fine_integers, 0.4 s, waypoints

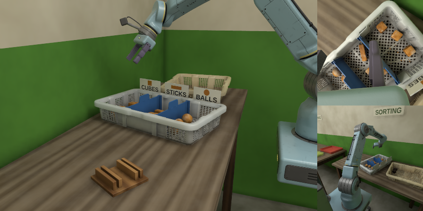R 704 88 240, 47 45 -76, 69 -73 0, 72. Base. Camera 245 989 374, 35 -89 -30, -93 -36 0
70386,8780,23975,-25343,-10068,-9302,7175,0,0,0

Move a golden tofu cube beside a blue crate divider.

done
